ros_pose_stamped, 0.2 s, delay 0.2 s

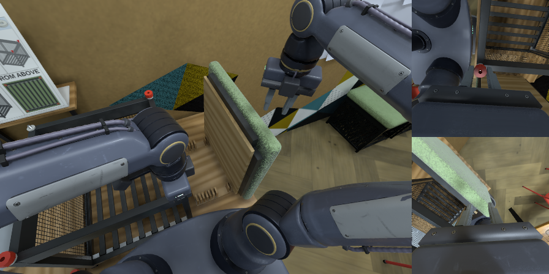R 289 -329 526, 3 0 -100, -64 -77 -2, 36. L 217 -27 427, 0 0 -100, 100 0 0, 29. Base. Camera 38 -29 881, 53 -22 -82, -38 -92 0
right_pose: {position: {x: 0.2890, y: -0.3290, z: 0.5260}, orientation: {x: -0.940, y: 0.342, z: -0.015, w: 0.004}}
right_gripper: {position: 0.0360}
left_pose: {position: {x: 0.2175, y: -0.0266, z: 0.4274}, orientation: {x: 0.708, y: 0.706, z: 0.001, w: 0.001}}
left_gripper: {position: 0.0290}
base: {forward: 0.0000, left: 0.0000, turn_left: 0.000}

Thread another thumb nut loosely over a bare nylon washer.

right_pose: {position: {x: 0.2889, y: -0.3289, z: 0.5260}, orientation: {x: -0.940, y: 0.342, z: -0.014, w: 0.003}}
left_pose: {position: {x: 0.2176, y: -0.0324, z: 0.4192}, orientation: {x: 0.708, y: 0.706, z: 0.001, w: 0.002}}
left_gripper: {position: 0.0231}
